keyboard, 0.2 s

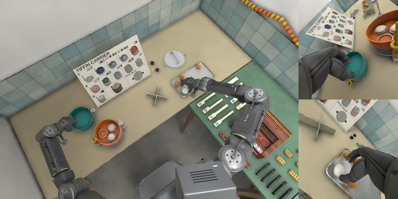R 235 1173 551, 0 100 0, -66 0 75, 46, tips 13 10 104, 20 68 105, 5 69 105, -8 34 55, -18 33 50. L -424 1094 277, 0 100 0, -41 0 -91, 24, tips 13 -21 104, 18 -58 105, 3 -58 105, -10 -58 102, -23 -59 92. Base. Camera 2026, 0 93 37, 100 0 0

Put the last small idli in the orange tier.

R> x1
